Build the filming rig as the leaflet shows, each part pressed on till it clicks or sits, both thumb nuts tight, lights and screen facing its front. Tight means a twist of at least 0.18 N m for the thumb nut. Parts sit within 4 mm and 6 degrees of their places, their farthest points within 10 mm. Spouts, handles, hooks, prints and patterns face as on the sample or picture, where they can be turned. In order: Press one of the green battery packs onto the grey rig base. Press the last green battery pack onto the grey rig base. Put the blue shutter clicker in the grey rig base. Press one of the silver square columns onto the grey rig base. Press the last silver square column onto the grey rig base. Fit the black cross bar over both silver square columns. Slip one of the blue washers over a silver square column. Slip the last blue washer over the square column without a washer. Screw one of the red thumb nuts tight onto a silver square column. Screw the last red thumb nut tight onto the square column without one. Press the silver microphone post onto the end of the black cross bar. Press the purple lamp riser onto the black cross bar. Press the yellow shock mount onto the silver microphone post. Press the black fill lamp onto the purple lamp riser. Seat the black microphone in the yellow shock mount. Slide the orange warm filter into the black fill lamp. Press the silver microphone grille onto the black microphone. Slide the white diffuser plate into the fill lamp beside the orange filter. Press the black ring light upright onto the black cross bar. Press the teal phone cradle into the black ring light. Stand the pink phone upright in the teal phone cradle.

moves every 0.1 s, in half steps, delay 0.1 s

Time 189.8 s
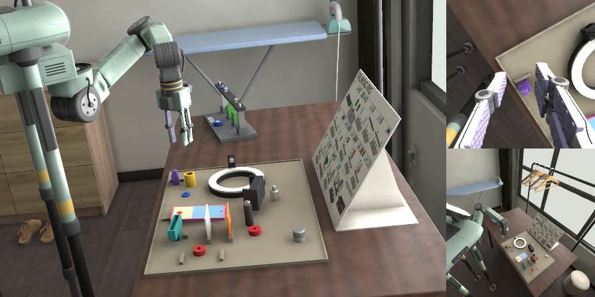C522 R446644644500600501586501449038e424582731

R508536403497518499500
R509542405497516499500
R508550414498514501500e563520418
R506554431498512501500e551528431
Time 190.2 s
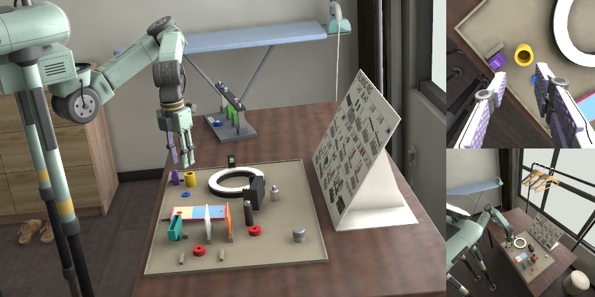C522 R448653622500600501578500438038e442582712

R504550455497508499500e532524456
R503538480e516518479
R502520495
R502506499
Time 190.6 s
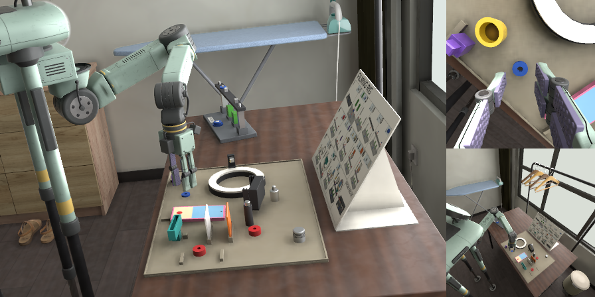C522 R448663612500600500574501433038e450587701

hold
hold
R502508506
R502520510502502499500
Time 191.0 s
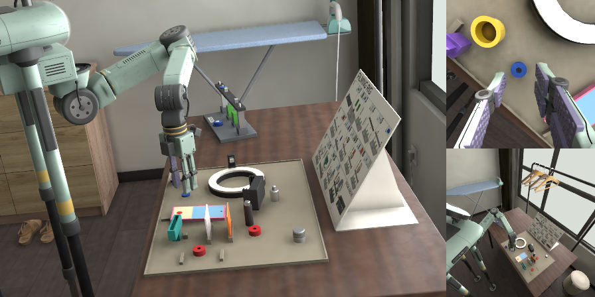C522 R449664612500600500574500433038e450587701

R501526508
R501524502
R500514500
R500504500
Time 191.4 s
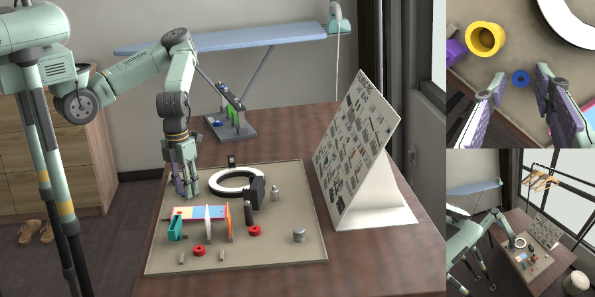C522 R449669613500600501574500433038e450589701

hold
R500500500499500498476
hold
hold
hold
